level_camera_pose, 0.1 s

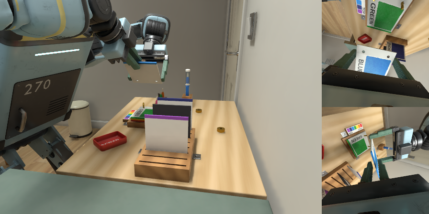R -75 93 676, 39 67 63, 15 -72 68, 17. L -51 152 744, -15 71 -69, 98 0 -20, 103. Base. Camera 320, -1 33 94, 100 2 0
R481523419539567563515428568017 L487538436485571431598500480103 B500500500

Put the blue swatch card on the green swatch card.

R482522416538570560515431571017 L488541439486573434598501480094
